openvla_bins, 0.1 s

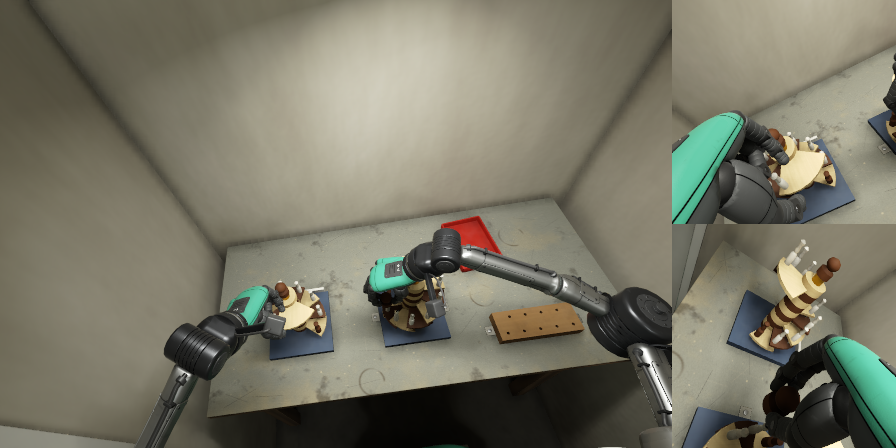R 114 172 752, 12 60 79, -98 -4 18, 19, tips 15 29 124, 24 63 126, 6 63 125, -10 42 56, -22 42 51. L -108 186 642, 37 54 76, 11 78 -61, 20, tips 15 -22 124, 15 -71 125, 6 -43 74, -10 -41 66, -21 -39 59. Base. Camera 1741, -12 -61 -79

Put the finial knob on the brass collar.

134 121 120 126 121 116 11 128 128 128 128 128 128 128 128 128 128 128 128 128 128 128 128 128 128 128 128 128 52 128 128 128 128 128 128 128 128 128 128 128 128 128 128 128 128 128 128
